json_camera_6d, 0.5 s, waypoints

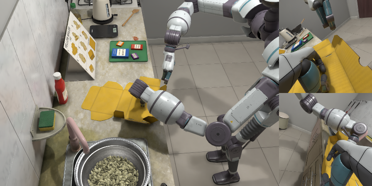R 168 -82 1681, -5 74 67, -29 63 -72, 28, tips 21 25 136, 24 94 139, 9 54 93. L 27 56 1655, -1 70 71, -11 71 -70, 0, tips 22 -42 131, 28 -71 132, 9 -54 91. Base. Camera 2112, 1 -70 -71
{"right": {"position": [0.168, -0.082, 1.681], "rotation": [0.956, 0.231, -0.181, -0.288, 0.628, -0.723], "gripper": 0.028, "thumb": [0.021, 0.025, 0.136], "index": [0.024, 0.094, 0.139], "middle": [0.009, 0.054, 0.093]}, "left": {"position": [0.027, 0.056, 1.655], "rotation": [0.994, 0.087, -0.070, -0.111, 0.705, -0.700], "gripper": 0.000, "thumb": [0.022, -0.042, 0.131], "index": [0.028, -0.071, 0.132], "middle": [0.009, -0.054, 0.091]}, "base": [0.000, 0.000, 0.000]}

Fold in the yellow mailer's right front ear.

{"right": {"position": [0.173, -0.134, 1.713], "rotation": [0.811, 0.443, -0.383, -0.561, 0.398, -0.726], "gripper": 0.032, "thumb": [0.024, 0.022, 0.137], "index": [0.024, 0.095, 0.139], "middle": [0.009, 0.054, 0.093]}, "left": {"position": [0.028, 0.063, 1.663], "rotation": [0.994, 0.084, -0.072, -0.110, 0.703, -0.702], "gripper": 0.002, "thumb": [0.024, -0.042, 0.133], "index": [0.027, -0.074, 0.135], "middle": [0.009, -0.054, 0.091]}, "base": [0.000, 0.000, 0.000]}
